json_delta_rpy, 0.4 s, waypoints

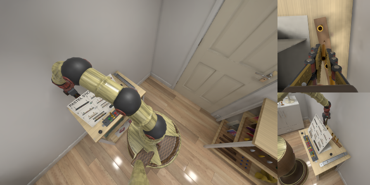R 708 189 929, 0 -1 -100, 100 1 0, 10. Base. Camera 28 145 1755, 33 -38 -86, -75 -67 1

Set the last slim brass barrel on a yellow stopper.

{"arm": {"position": {"x": -36.4, "y": -44.5, "z": 131.8}, "rotation": {"roll": 0.0, "pitch": 0.2, "yaw": 0.0}, "grip": 0.00}}
